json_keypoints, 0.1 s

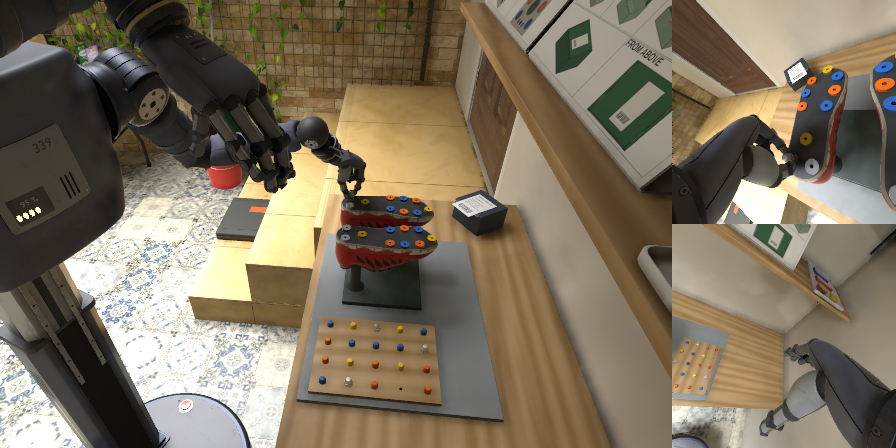R 438 54 613, 0 0 -100, 100 0 0, 96, tips 15 -12 123, 21 106 124, 4 106 125, -13 107 122, -28 104 102. L 330 594 218, 0 0 -100, -44 -90 0, 3, tips 16 -34 124, 16 -60 125, 7 -44 67, -10 -40 59, -21 -39 54. Base. Camera 718 -269 843, -35 71 -61, 89 45 0
{"right": {"points": [438.2, 53.9, 732.8, 380.1, 53.9, 612.9, 496.1, 54.0, 612.8], "thumb": [14.9, -12.0, 123.1], "index": [21.1, 105.6, 124.2], "middle": [3.9, 106.3, 125.3], "ring": [-12.6, 106.7, 121.6], "little": [-28.2, 104.4, 102.2]}, "left": {"points": [330.6, 593.5, 337.9, 325.0, 583.6, 217.9, 335.1, 604.0, 217.9], "thumb": [15.7, -34.3, 124.2], "index": [15.9, -60.3, 125.2], "middle": [6.9, -43.7, 67.2], "ring": [-9.9, -39.8, 59.4], "little": [-21.3, -39.5, 54.2]}, "base": [0.0, 0.0, 0.000]}

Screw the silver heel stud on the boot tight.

{"right": {"points": [438.1, 54.8, 732.9, 380.1, 54.8, 612.9, 496.1, 54.8, 612.9]}, "left": {"points": [330.9, 593.7, 337.6, 322.6, 588.2, 217.7, 338.5, 600.2, 217.6], "thumb": [15.9, -44.9, 120.6], "index": [17.6, -49.0, 121.2], "middle": [6.9, -43.7, 64.6], "ring": [-9.9, -40.4, 57.8], "little": [-21.2, -40.1, 52.4]}}
